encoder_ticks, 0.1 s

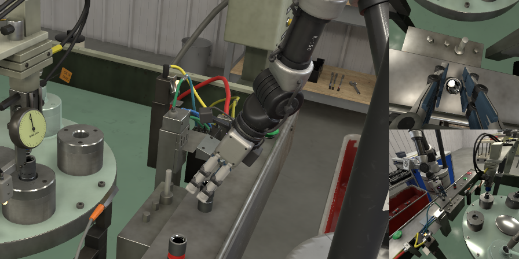R joints 0 28 133 91 18 47, 448 77 58, 32 31 -90, 70 -71 0, 30. Torso joints 194. Camera -379 555 670, 78 -42 -46, -42 -90 11
2053,2362,3567,3081,2254,2586,30,194

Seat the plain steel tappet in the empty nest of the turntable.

2051,2331,3567,2994,2253,2682,0,194
